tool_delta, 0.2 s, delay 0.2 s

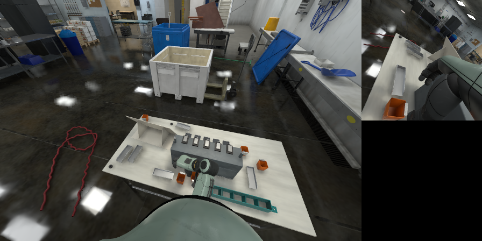R 10 789 334, -7 99 10, -80 -11 59, 78, tips 20 7 149, 31 104 150, 8 105 150, -13 48 80. Base. Head 15 45. Camera 995, 0 71 71, 100 0 0

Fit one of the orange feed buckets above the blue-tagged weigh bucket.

R506498578500508462499t500501500i500500500m500500500r500500500 B500500500 E501500
